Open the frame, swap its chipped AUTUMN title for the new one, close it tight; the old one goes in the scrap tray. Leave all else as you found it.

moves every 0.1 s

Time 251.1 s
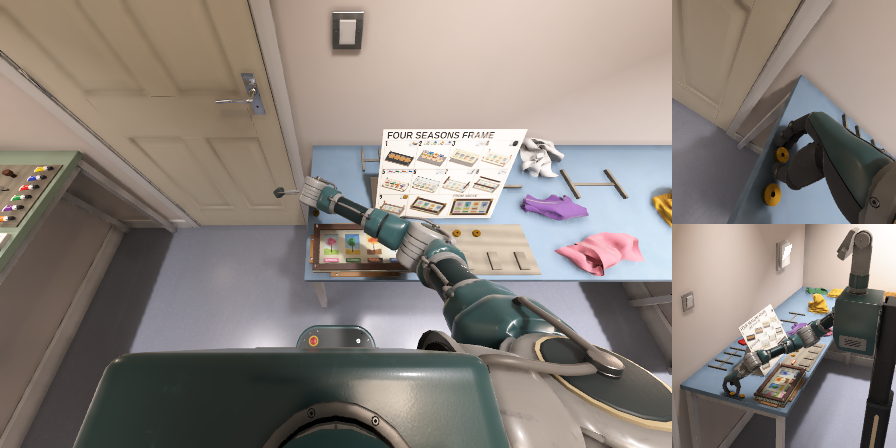C562 R479674370500600500500500600027t514526624i524566625m506571625r490543556l478542551e546611296 E500562

hold
Rm500501500
R499500499
R499497499
R499493499m500499500
R499489499i500501500m500497500r500499502l500499501
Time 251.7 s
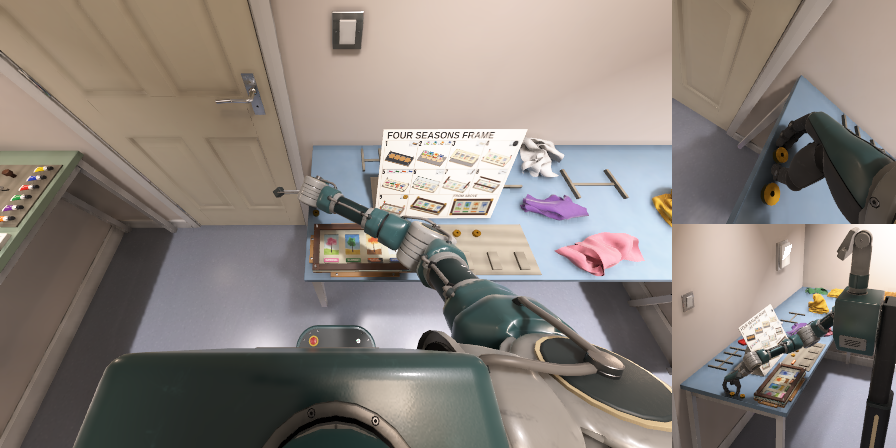C562 R479673370500600500500500600029t514525624i524566625m506572625r490543556l478542551e546610296 E500562

R500488499t501500500i500502500r500500504l501497503
R500490499r500499504l500499504
Rr500497504l500499503
Rr500497504l501500506
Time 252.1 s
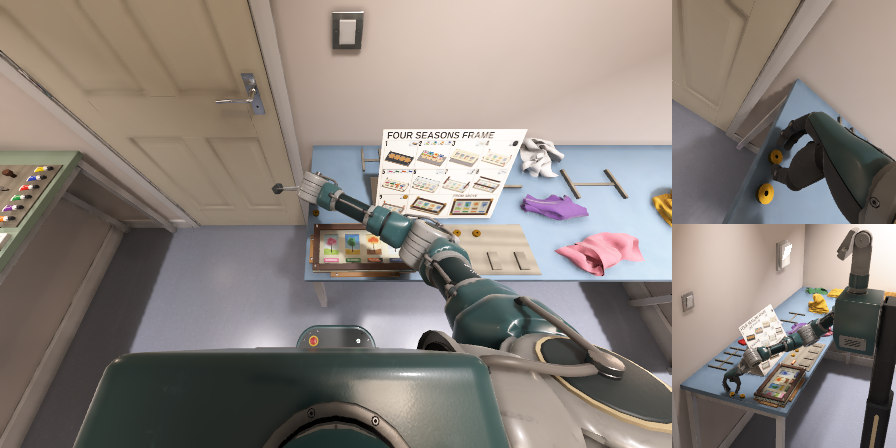C562 R479670370500600500500500600029t515525624i524568625m506569625r490542560l478540554e547610297 E500562

Rr500499504
Rr500501503
Rr500500502l500500501
Rr500500502
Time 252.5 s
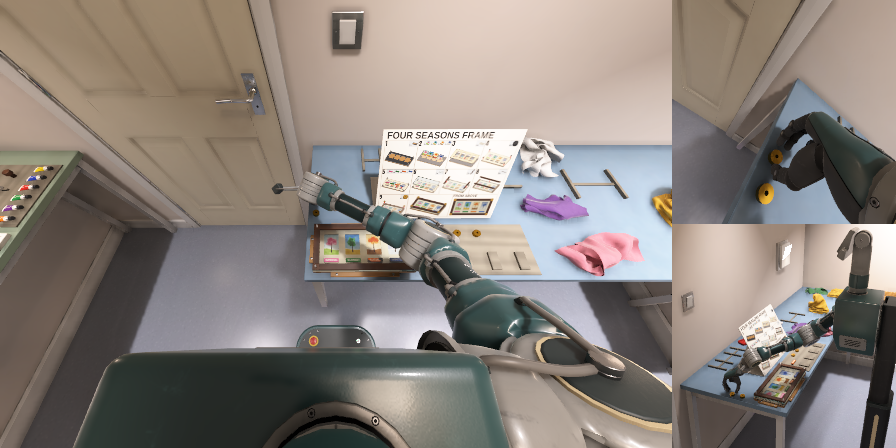C562 R479670370500600500500500600029t515525624i524568625m506569625r490541565l479539559e547610297 E500562

R499496499t500499500i500501500m500501500
R499489499
R501481499i500501500
R503475497
